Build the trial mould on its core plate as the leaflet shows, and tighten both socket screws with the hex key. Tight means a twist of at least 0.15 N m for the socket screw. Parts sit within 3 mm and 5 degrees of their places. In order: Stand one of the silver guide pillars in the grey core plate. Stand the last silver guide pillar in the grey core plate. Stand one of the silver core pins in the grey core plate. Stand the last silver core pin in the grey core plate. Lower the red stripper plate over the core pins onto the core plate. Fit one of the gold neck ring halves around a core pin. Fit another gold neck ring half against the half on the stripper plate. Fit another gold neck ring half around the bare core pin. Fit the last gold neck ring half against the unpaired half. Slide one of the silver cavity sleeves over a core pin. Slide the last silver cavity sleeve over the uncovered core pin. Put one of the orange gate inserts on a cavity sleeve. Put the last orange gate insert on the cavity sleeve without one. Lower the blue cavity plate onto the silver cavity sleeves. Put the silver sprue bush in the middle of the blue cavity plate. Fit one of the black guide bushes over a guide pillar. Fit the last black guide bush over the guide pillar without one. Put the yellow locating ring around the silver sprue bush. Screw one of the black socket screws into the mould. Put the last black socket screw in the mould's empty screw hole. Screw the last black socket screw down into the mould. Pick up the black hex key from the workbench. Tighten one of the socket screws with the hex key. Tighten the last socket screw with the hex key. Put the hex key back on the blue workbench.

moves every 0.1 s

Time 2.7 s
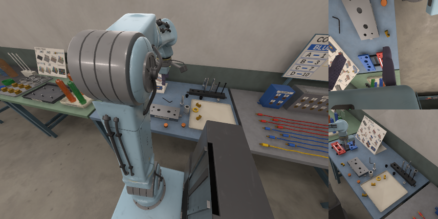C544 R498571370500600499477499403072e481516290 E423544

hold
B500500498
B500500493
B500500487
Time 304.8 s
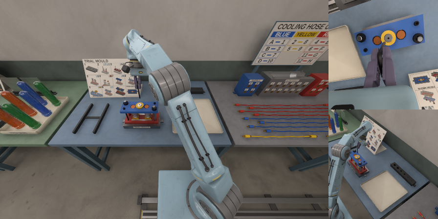C547 R466584367497590456400500507005e501543315 E500547

R548513513500506500500e517489497
R544521512500505500500e515492499
R531524508500504500500e508497501
R514522504e501500501
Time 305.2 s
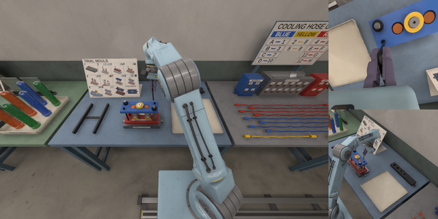C547 R483593371493590456401499514005e507539314 E500547

R505514501
hold
R500500500
hold
hold
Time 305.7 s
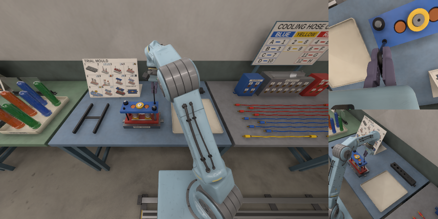C547 R484595371494590457401499513005e507539314 E500547

R499502500500501499500
R499504499
R500505499
R501505500
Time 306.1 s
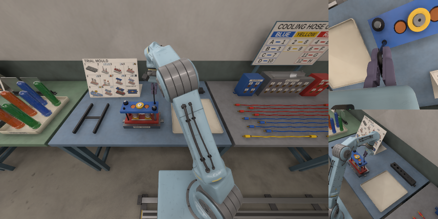C547 R483597371494590457401500514005e507539314 E500547

R499505501500500499500
R499505500
hold
hold
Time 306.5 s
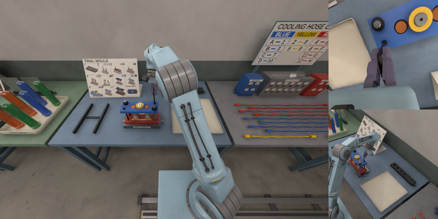C547 R483598371495590457401501514005e506540314 E500547

hold
R500501501500512500500
R501501501500525501500
R502501501500534501500
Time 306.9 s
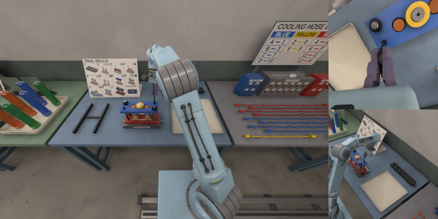C547 R483598371486590458405501532005e506539313 E500547

R501501500500540500500
R501502501499544499500e494490480
R501501500499541500500
R501501501499533500500
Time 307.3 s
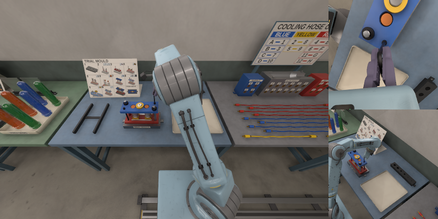C547 R484599371465590474441501581006e505534304 E500547

R500501500499524500500
R500501501499520500500
R501501500500519501500
R501501500500518501500e493498488
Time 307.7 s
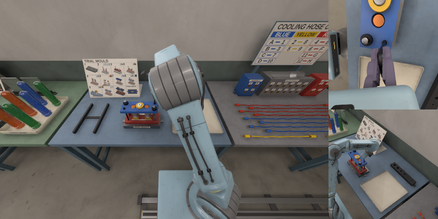C547 R484598371459590486470501596006e504532299 E500547

R500501501499519500500
R500501501499519500500
R501501500500518501500
R500501500500513500500
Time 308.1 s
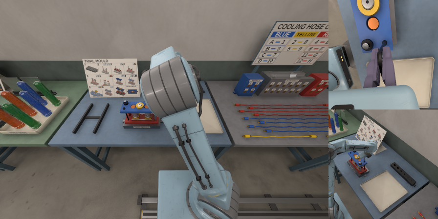C547 R484598371456590498497501600006e501531293 E500547

R500501500500509500500
R500501501500507500500
R500501500500507500500
R501501500500507501500
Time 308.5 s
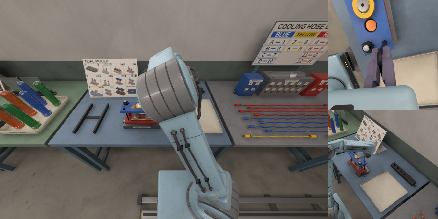C547 R485598370457590503509501600006e499530290 E500547

R500501501500506500500
R500501501500506500500
R500501501500507500500
R500501500500507500500
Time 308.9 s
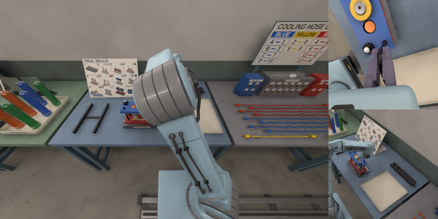C547 R485598371457590507518501598006e498530289 E500547

R500501500500507500500
R500501500500507500500
R500501500500508500500
R500502500500512500500
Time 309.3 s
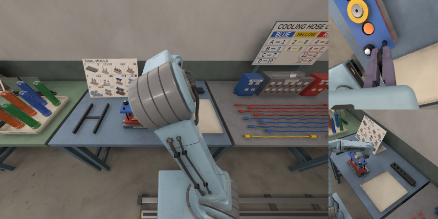C547 R485598370458590511527501596006e497530286 E500547

R500502501499516500500
R500502501499518500500
R500502500500519500500
R500502500500520500500e479509486
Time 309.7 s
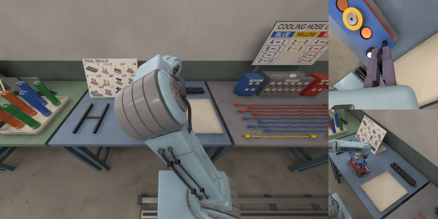C547 R485598370462590521550501586006e492532281 E500547

R500502500500519500500
R500502500500514500500
R500500500500496500500
hold
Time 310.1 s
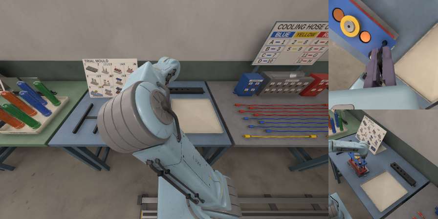C547 R485598370465590526561501579006e488533279 E500547

hold
hold
hold
R500500500500507500500
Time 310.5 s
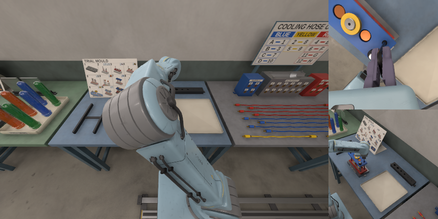C547 R485598370464590525559501581005e489533279 E500547

R500500499500515500500
R500500499500518500500
R500500499500518500500
R500500500500512500500
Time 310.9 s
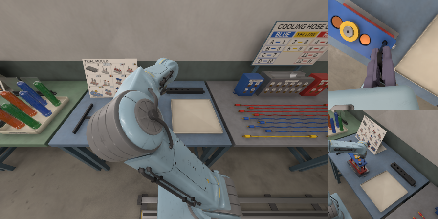C547 R485598370471590533576501565006e482537275 E500547

hold
hold
R500500500500496500500
R500500501500490500500
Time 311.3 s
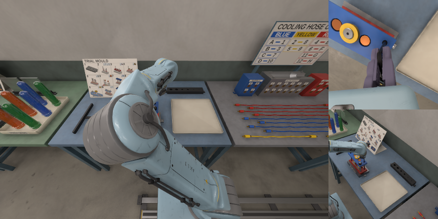C547 R485598370471590533576501565006e482537275 E500547

R500500500500492500500
hold
R499500500500499500500
hold
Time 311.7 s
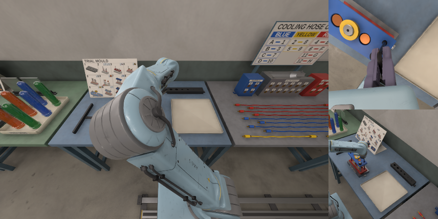C547 R485598370469590530571501570005e484536276 E500547

hold
R500500500500500501518
hold
hold
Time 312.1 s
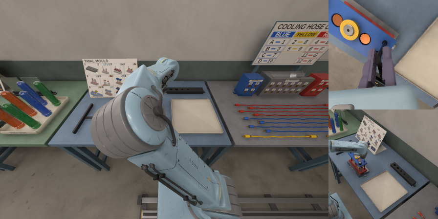C547 R485598370469590530571501571017e484535276 E500547

hold
hold
R502500502
R503501504499500500500
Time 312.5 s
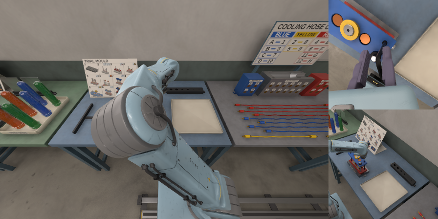C547 R485598370468590530571501571024e485535277 E500547

R502503508494502500500
R500504510488506501500
R500505510481512505500
R500505506477517509500
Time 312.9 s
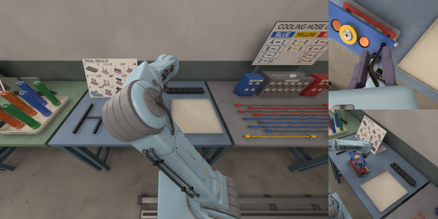C547 R485600374468593517577516562024e485538287 E500547

R501505504475519511500
R501505502473519510500
R503505501471519509500
R503505500471518507500
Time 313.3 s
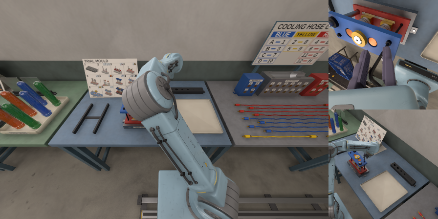C547 R486602375455589491586546524024e489542302 E500547

R503504500470518505500
R503503499470518504500
R504503498469516502500
R504503497468515501500
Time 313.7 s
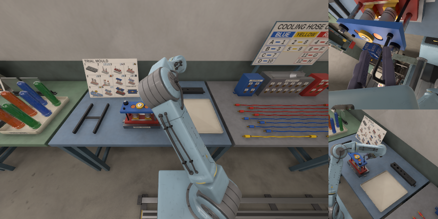C547 R488604374444576466583551478024e496546315 E500547

R504502498469514499500
R503501497468513498500e525505523
R503501496467512497500e533501522
R504499495469510496500e534500519
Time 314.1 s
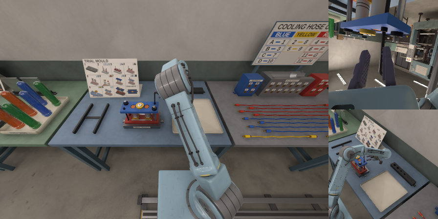C547 R489605373437555445575528440024e507549325 E500547

R503498495474507496500e526502514
R502499495480505497500
R501499497489502499500
hold
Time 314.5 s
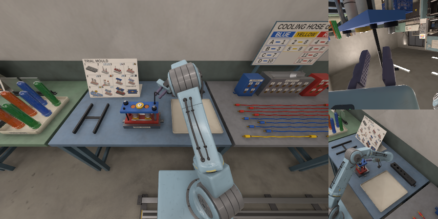C547 R490604371434539436571505430024e515549330 E500547

R500500500500500500500
R500501500
R499501500500500500493
R496501497500500501500
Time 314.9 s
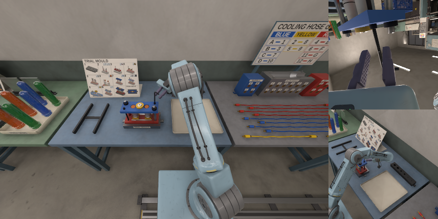C547 R490604371434539436571504430024e515550330 E500547

R492500494499500502500
R491500492499500502500
R491501494499499502492
R493500497
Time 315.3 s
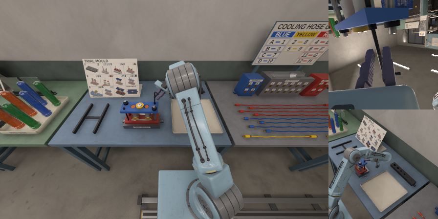C547 R486604368433537435571506430011e513549329 E500547

R496500502
R498500501
R499500501
hold
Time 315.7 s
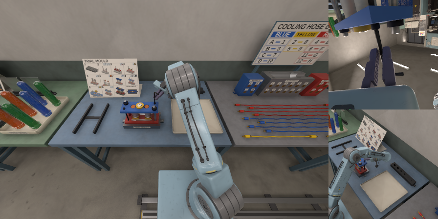C547 R485604369433536435571506430008e512549329 E500547

R500500500500500500492
hold
hold
hold
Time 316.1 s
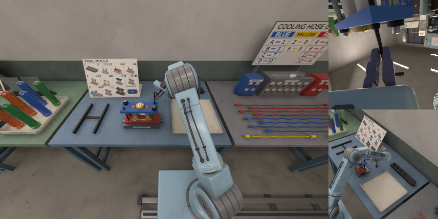C547 R485604369433536435571506430006e512550329 E500547

R500500500
hold
hold
R500487500
R499476501502500501500
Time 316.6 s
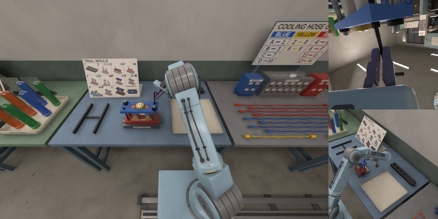C547 R485602369433536435571505430006e513549328 E500547

R495479507512498503500
R490489513522495505500
R485497517529492507500
R484501519532490507500
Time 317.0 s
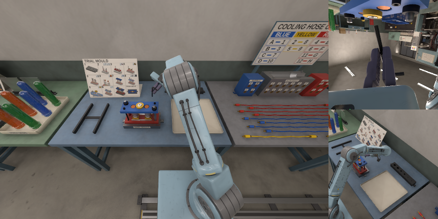C547 R481596374435550443575530441006e510547325 E500547

R483505521534489506500
R484507520534487505500
R485509520532486503500
R484511521532485502500
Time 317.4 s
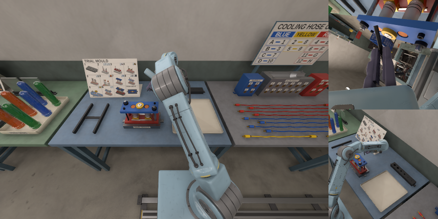C547 R474599383440570461580557479006e501549323 E500547

R484513520532484501500
R485515520532483499500
R484519521531483498500
R484523521531481497500
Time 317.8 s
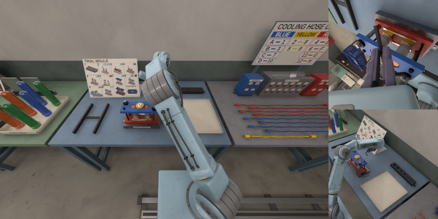C547 R467606392448584483579554528006e494551320 E500547

R485527520530481495500
R486530520528481493500
R486539519527481492500
R487546518525483491500
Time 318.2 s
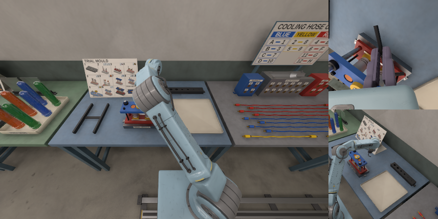C547 R461619401458590507569527568006e487556317 E500547

R489554515520486492500
R491557511515489493500
R496552506509493496500
R498542502504496498500
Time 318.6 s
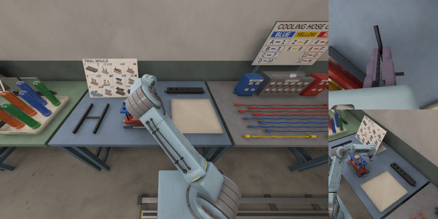C547 R457642406465591522557503582006e480565319 E500547

R501525501502499499500
hold
R500500499
hold
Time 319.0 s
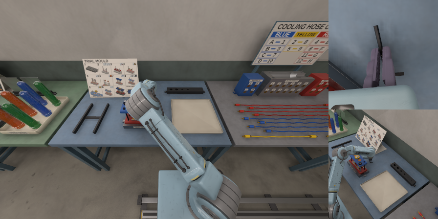C547 R457649406465591523556500583006e478568320 E500547

hold
hold
R500505500498500498500
R500509500498500497500
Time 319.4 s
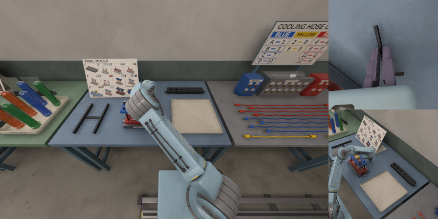C547 R457650406467592521556501583006e478569321 E500547

R501509500499500498500
R500505500
hold
R500501500
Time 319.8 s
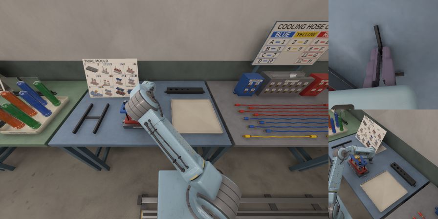C547 R457652406468592521556501583006e477571321 E500547

hold
hold
R500500500500499500514
R500500500500499500510
R500500500500500500500
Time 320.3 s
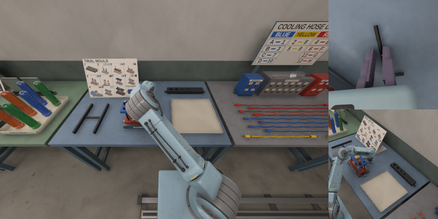C547 R457652406468592521555501583016e478571321 E500547

hold
R500500501
R501500502
R502497503
